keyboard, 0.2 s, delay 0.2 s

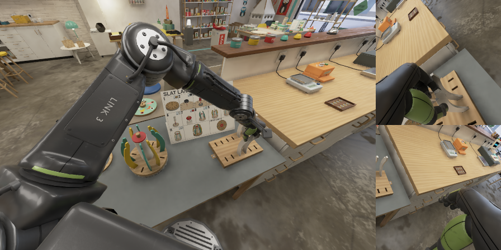R 420 211 133, 1 100 1, 53 -1 85, 96, tips 15 -12 123, 21 106 124, 4 106 125, -13 107 122, -28 104 102. L 267 434 341, 0 100 2, -92 1 -39, 6, tips 15 -31 124, 15 -62 126, 7 -43 74, -10 -41 66, -21 -39 60. Base. Head 17 46. Camera 1407, 0 72 70, 100 0 0

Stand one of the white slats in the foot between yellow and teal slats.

L> x6 thumb 0 -5 0 index 1 4 1
